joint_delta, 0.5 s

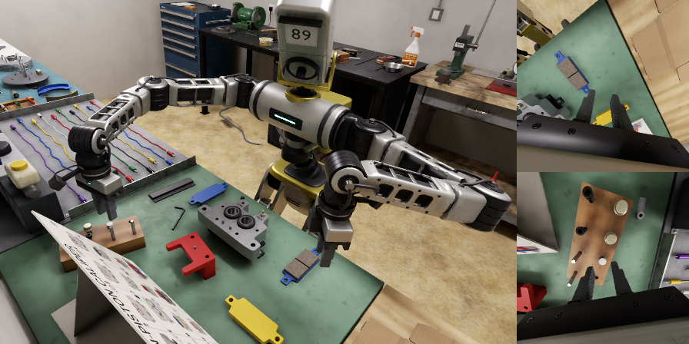R joints 97 23 -98 57 -82 89 21, 581 -182 92, 0 0 -100, 21 -98 0, 30. L joints 93 75 -76 121 99 -103 2, 349 310 146, 0 0 -100, 72 70 0, 28. Torso joints 361. Base. Camera 809 505 664, -63 -54 -56, -67 74 6

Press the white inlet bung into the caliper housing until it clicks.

R469499493500487467502500 B500500500
